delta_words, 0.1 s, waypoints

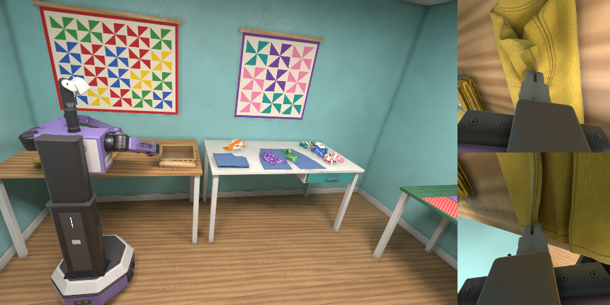R -978 844 1477, -64 76 -9, 76 65 11, 3. L -964 820 1755, -50 85 14, 82 52 -24, 2. Base. Camera 881, 4 39 92, 100 -9 0

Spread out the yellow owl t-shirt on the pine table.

R right 4 down 13 tipnear 1 tipleft 3 open 3 L right 8 down 24 tipaway 1 cw 5 tipleft 2 close 2 B500500500
